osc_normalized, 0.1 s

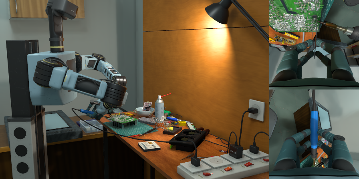R 166 215 101, -71 53 -47, -8 60 80, 13, tips 19 -14 131, 19 15 130, -19 15 130, -19 -15 130. L 239 345 89, -37 44 -82, -75 -66 -1, 6, tips 19 11 131, 19 -10 131, -19 -7 130, -19 10 131. Base. Camera 437 -1431 517, -2 98 -17, 100 1 -1

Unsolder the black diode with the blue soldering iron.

[0.000, 0.000, 0.000, 0.000, 0.000, 0.000, 1.00, 0.000, 0.000, 0.000, 0.000, 0.000, 0.000, 0.000, 0.000, 0.000, 0.000, 0.000, 0.000, 0.000, 0.000, 0.000, 0.000, 0.000, 0.000, 1.00, 0.000, 0.000, 0.000, 0.000, 0.000, 0.000, 0.000, 0.008, 0.001, 0.000, 0.000, 0.000, 0.000, 0.000, 0.000]
